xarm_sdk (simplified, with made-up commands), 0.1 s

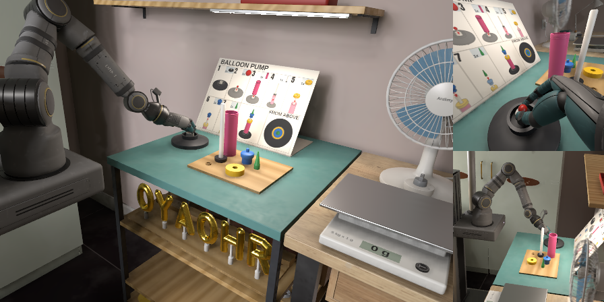R 546 -61 931, 73 16 -66, 22 -98 -1, 5, tips 13 26 105, 13 50 106, 6 37 55. Base. Camera -267 -778 1300, 76 53 -38, 58 -81 5
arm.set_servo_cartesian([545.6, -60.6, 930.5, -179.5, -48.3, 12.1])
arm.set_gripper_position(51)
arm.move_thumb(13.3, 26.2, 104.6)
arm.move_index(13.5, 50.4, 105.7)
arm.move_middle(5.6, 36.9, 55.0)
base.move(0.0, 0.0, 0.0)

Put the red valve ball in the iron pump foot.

arm.set_servo_cartesian([545.7, -60.3, 930.8, -179.5, -48.3, 12.1])
arm.set_gripper_position(23)
arm.move_thumb(13.3, 26.7, 104.6)
arm.move_index(13.4, 49.9, 105.7)
arm.move_middle(5.5, 36.9, 54.9)
base.move(0.0, -0.1, 0.0)
